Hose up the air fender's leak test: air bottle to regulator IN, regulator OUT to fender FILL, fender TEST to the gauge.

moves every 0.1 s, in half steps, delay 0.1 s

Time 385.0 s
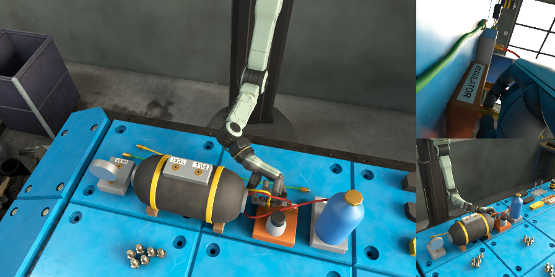C553 R537731361491541409598488485001t520542628i525570631m508554575r486552567e537722494

R502514498500530502500
hold
R498514500
hold
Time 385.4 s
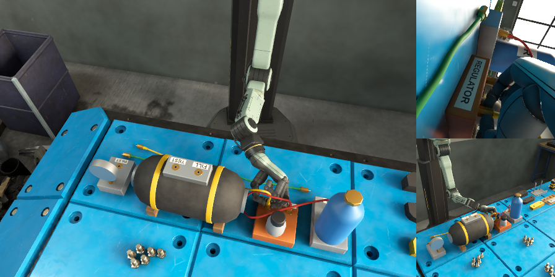C553 R537731361475541412594488468001t520542628i525570631m508554575r486552567e542725500

R498512500
R500506500
R500502500
R502496500
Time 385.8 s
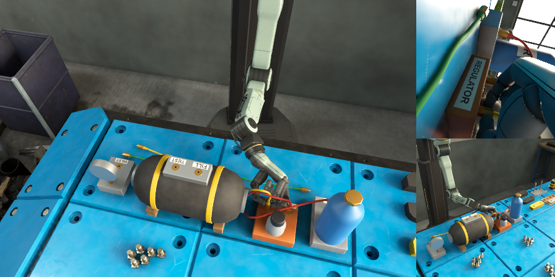C553 R537731361475541412594488468001t520542628i525570631m508554575r486552567e542725500

R502494500
R500494500t505523486i504477485
R500494500t504521488i503479487
Rt504523486i504477486
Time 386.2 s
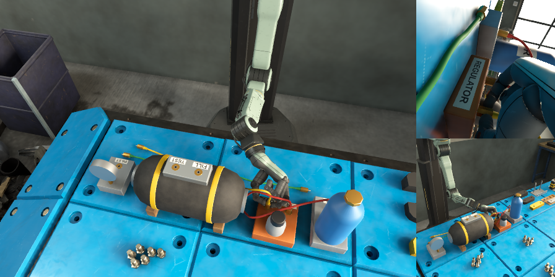C553 R537731361475541412594489468001t521541629i525569631m508554575r486552567e542725500

Rt505525484i505475483
Rt504526484i504475483
R500498500
R502500500t503518490i503483490
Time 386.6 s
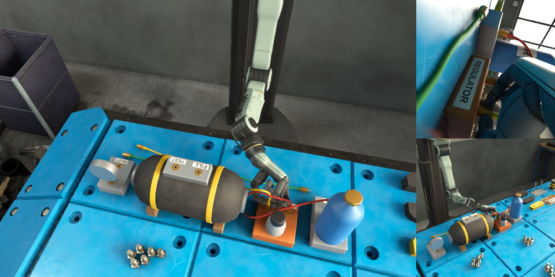C553 R537730361475541412594489468001t521541629i525569631m508554575r486552567e542725500

Rt501504498i501495498
Rt500499500i499500500
hold
Rt500499500i499501500
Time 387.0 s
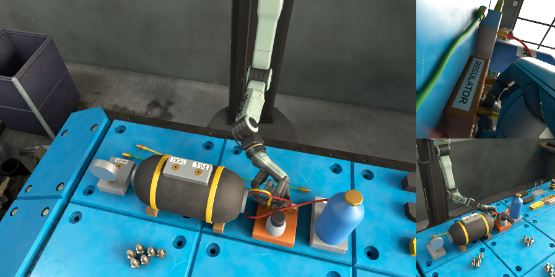C553 R537730361475541412594489468004t521539629i525570631m508554575r486552567e542725500

hold
Rt500497499i500504499
Rt501493501i499509499m500499505r500498504
Rt501493501i499509499m500498509r500497507
Rt501497500i499504500m500499510r500497508
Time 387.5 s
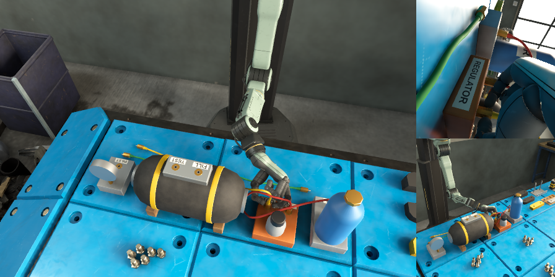C553 R537730361475541412594489468012t521534629i524577630m508553578r486551569e542725500

Rt501501499m499500507r500499507
Ri500498500m499500505r500499505
Ri500499500m500500504r500500504
Rt500501500
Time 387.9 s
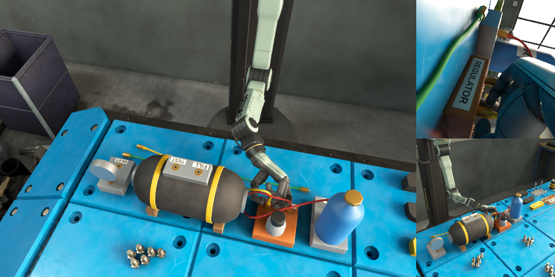C553 R537730361475541412594489468013t522534628i523579630m508552588r486548578e542725500

hold
R500498502
R502494508
R503488518
R503482530500502498500
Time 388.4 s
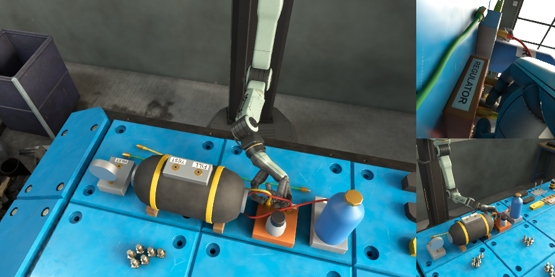C553 R537730362475541412594489468012t522534629i523578630m508552589r486549580e543725501

R494478544502506498500
R480480559506510498500
R462484571510514496500
R441492576514520494500
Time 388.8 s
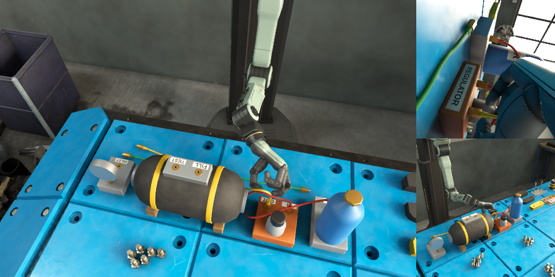C553 R536726372472543414592488464012t522534629i523578630m508552590r486549580e544728508

R427498578516524493500
R419502577518528493500
R415502575518532493500
R410502569516534493500
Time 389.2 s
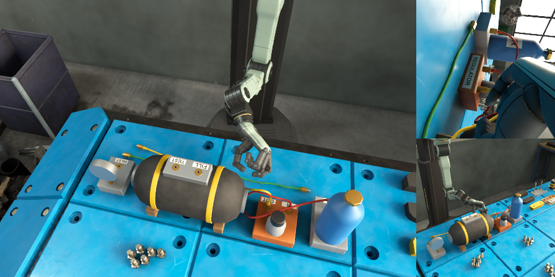C553 R520725389461554426584489447012t522534629i523578630m508552590r486549580e545730518

R406502567516536491500
R404502563516538491500
R402502559514540490500
R400500555512542490500
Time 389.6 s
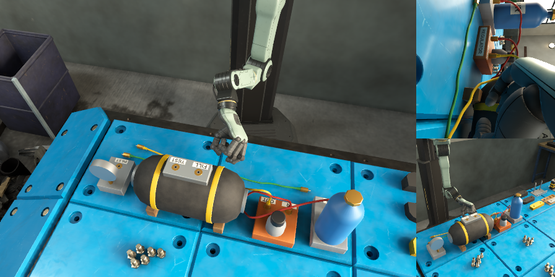C553 R500726405448565445567491426012t522534629i523578630m508552590r486549580e544730522

R396500550512544490500
R394500544510546488500
R393502540510546488500
R391502536508548490500
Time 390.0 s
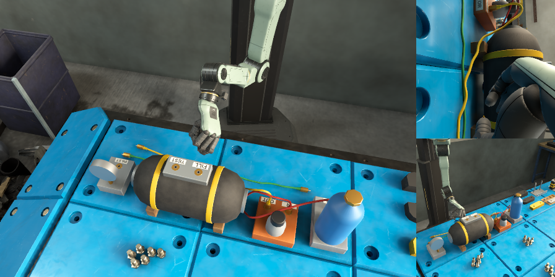C553 R477727418440574469539493408012t522534629i523578630m508552590r486549580e540730519

R387502532506550490500
R385500526504552492500
R385502518502552492500
R392506510500548494500
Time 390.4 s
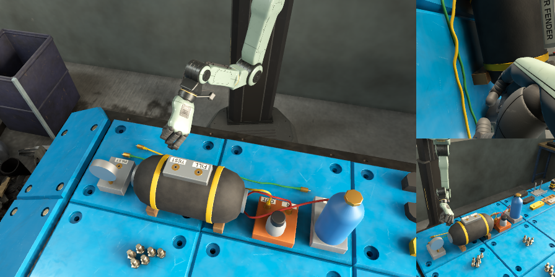C553 R452728426440580495503496400012t522534629i523578630m508552590r486549580e531727512

R404512505500542496500
R426524503500532498500
R448530502500520500500
R472526501500510500500
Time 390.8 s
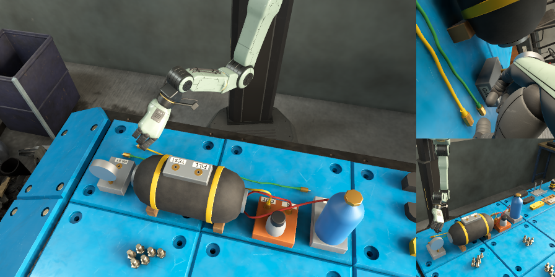C553 R432731429446583513472496404012t522534629i523578630m508552590r486549580e522723505

R488518500
R496510500
R500504500
hold
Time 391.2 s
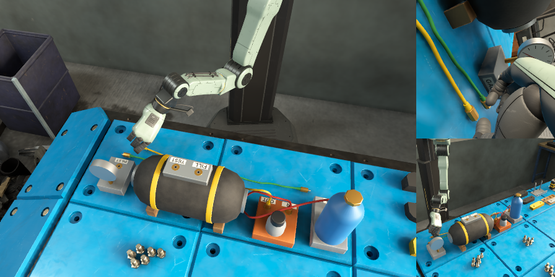C553 R428735429446583516467497406012t522534629i523578630m508552590r486549580e521722505

hold
hold
R500510500
R498522500500502500500
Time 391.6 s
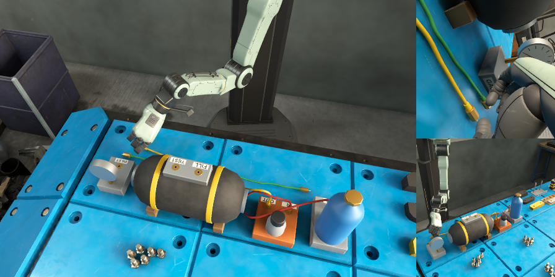C553 R428736429446583515467496406012t522534629i523578630m508552590r486549580e521722505

R498532500
R498534500500502500500
R500526502
R500516500
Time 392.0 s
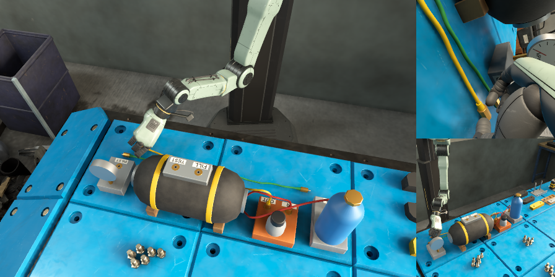C553 R428742429447583516466497406012t522534629i523578630m508552590r486549580e522723506

R500508500
hold
hold
Ri500499500
Rt501504500i501495500
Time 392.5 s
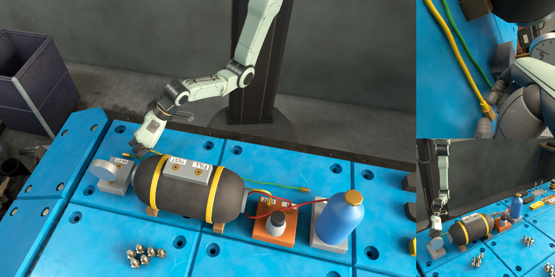C553 R428743429446583516466496406011t522535628i523578630m508552590r486549580e523723506

hold
hold
Rt500502501i500496501
Ri500496501
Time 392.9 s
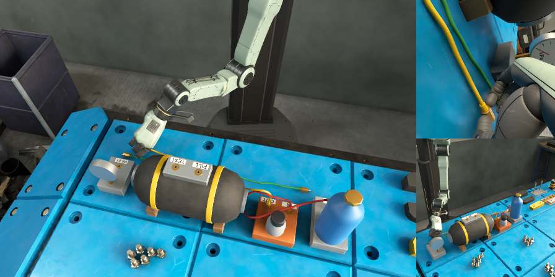C553 R428743429446583516466496406005t522538628i524574630m508552590r486549580e523723506

Ri500499501
Rt500500499i500498499m500500499r500500499
Rt501504497i501495497m500500496r500500496
Rt502507496i502492496
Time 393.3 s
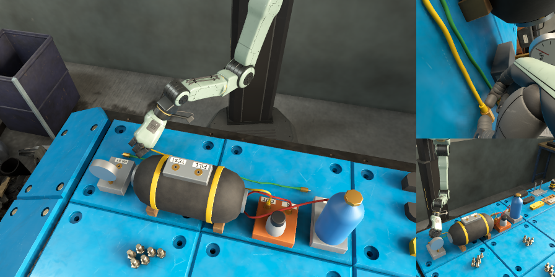C553 R428743429446583516466496406004t522539628i524572630m508553589r486549579e523723506

Rm500500496r500500496
Rt501509497i502491497m500500496r500500497
Rm500500496r500500497
Rm500500496r500501497
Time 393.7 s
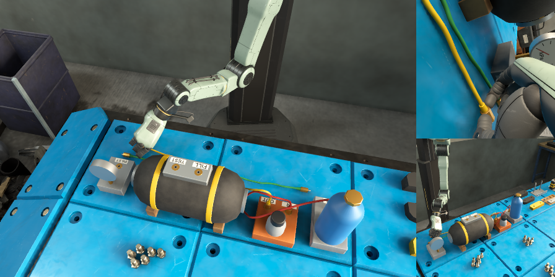C553 R428743429446583516466496406003t523540628i525571630m508553583r486549574e523723506

Ri501491496m500500496r500501497
Rt501511495i501489495m500500496r500501497
R500498500t501516492i502485492m500500497r500501497
R500492502500500500500i503484492m500501497r500501497
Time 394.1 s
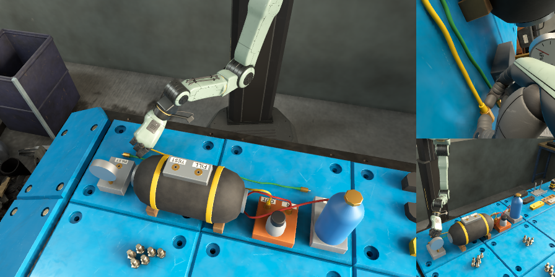C553 R428743429447583516466496406003t523540628i525571630m508553578r486550570e523723506

R500482502496504500500t502516493i503485492
R500476504492510498500t502511495i500489494m500501498r500501498
R500478506484520497500t503506499i495493496r500502498
R500482508478528495500r500501499
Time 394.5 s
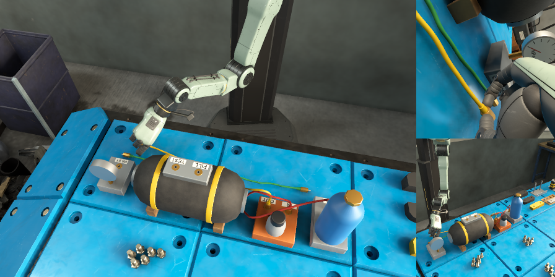C553 R428740430448584515461492408002t521541627i526570631m508554576r486551567e523723506

R500490510472534495500
R500494512468540495500t502509496i501490495
R500496514468540493500t502511495i502489494
R500496514468540493500t502513494i502487493
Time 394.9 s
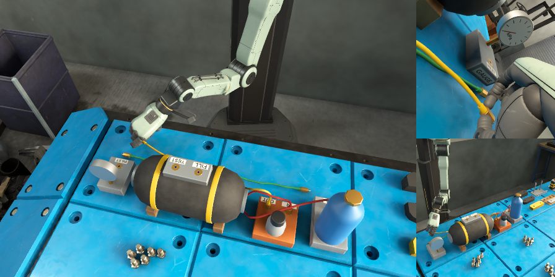C553 R428738432456589509437476426003t522540629i524570631m508554575r486552567e525725508

R500498514466542493500t503515493i503486492
R500498512466542495500t503517492i503484491
R502496512468540495500t503517491i503484490
R502496514468540493500i501483489
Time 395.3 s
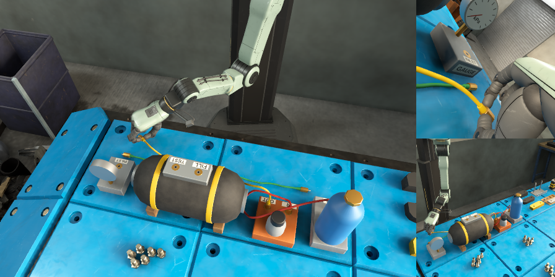C553 R428737434462592498417465458002t523541628i529570631m508554575r486552567e528726510

R502498514466540493500
R502498514466540493500
R502498514468542493500i503484490
R500498514468542493500t503513494i502487493
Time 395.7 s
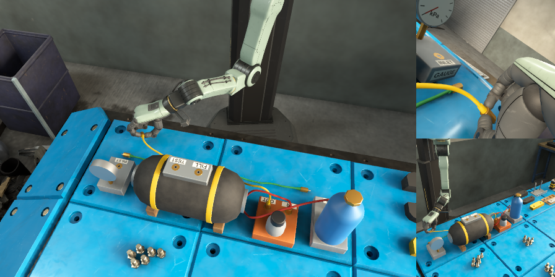C553 R429737437464592486407463495002t522540628i524570631m508554575r486552567e530726511

R502498512468540493500t503513494i501487492
R502498514468540493500t504508497i495490493
R502498514468542493500t504508498i500491495
R502498514466542493500t504508497
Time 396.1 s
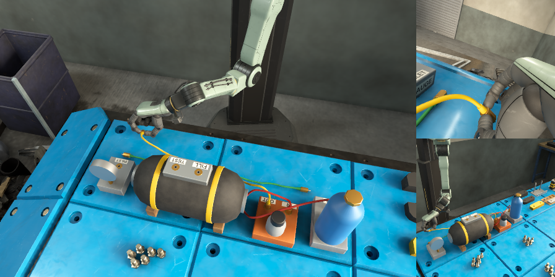C553 R429736440463589474410472532003t522540628i525570631m508554575r486552567e531726510

R502498512466540493500t503511496i502490495
R504498512468540493500t503510495i502491495
R510492508468536495500t503511495
R520484501468530499500t503513494i502489493
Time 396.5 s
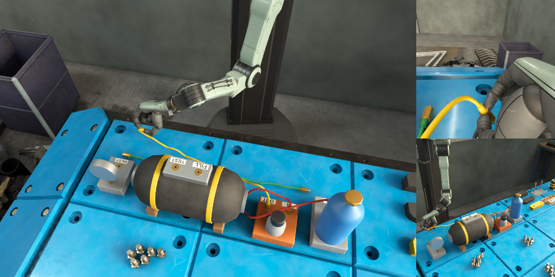C553 R429735442457583464424488564003t523540629i525570631m508554575r486552567e530726508

R536468491470518505500t502514493i502487492
R553454480472506511500t503516492i503486491
R567442470471498517500t503518491i503484490
R577434463471492523500
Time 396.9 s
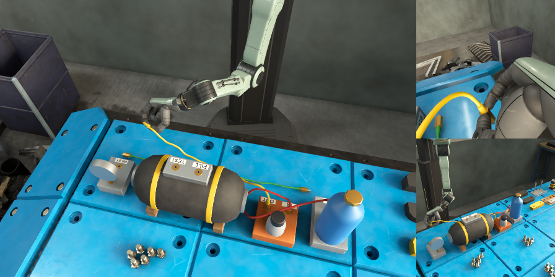C553 R438727438448570451431500573003t524540629i525570631m508554575r486552567e534727510

R581432459473488525500t502517492
R581430459473488525500i496483489
R579430459473488525500
R578432457473486525500
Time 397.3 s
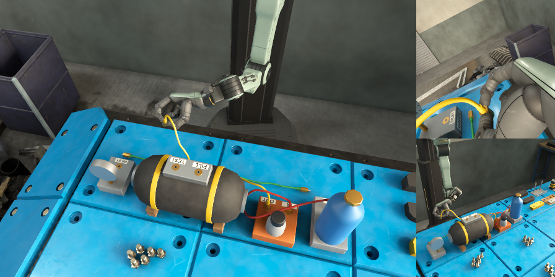C553 R456710429441548434426502567001t521542627i531569631m508554575r486552567e542729515

R576434453475486523500t506515493i498483489
R574438446481488519500
R568446432492488510500
R561454418502488500500
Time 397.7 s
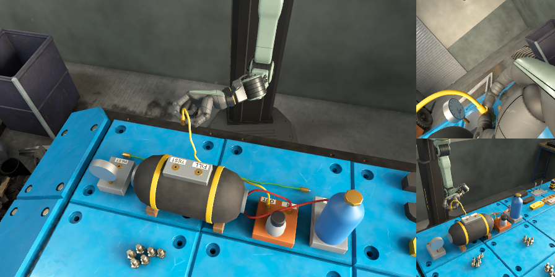C553 R473695418442528423420500560002t523541629i525570631m508554575r486552567e547730516

R553460406512488492500i503484490
R549466400520488487500
R543470401525488485500
R539476407522490487500
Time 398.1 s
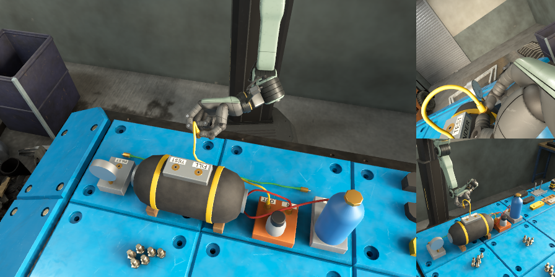C553 R485687397450539423416499554002t525540629i524569630m508554575r486552567e547724496

R527488427516492489500
R516498447510494492500
R505504468
R498506486t501515492i503486492
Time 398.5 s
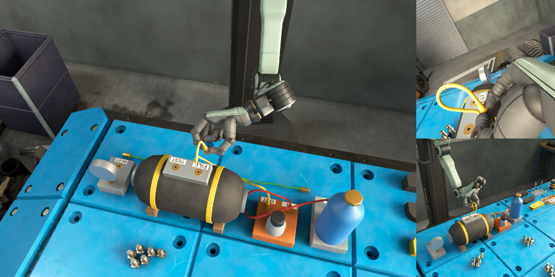C553 R490686382457551426413499550002t526540629i524569630m508554575r486552567e547715479

R496504496500498500500t500514493i502488493
Rt500509496i501492496m500501499
Rt500507497i501493497
hold
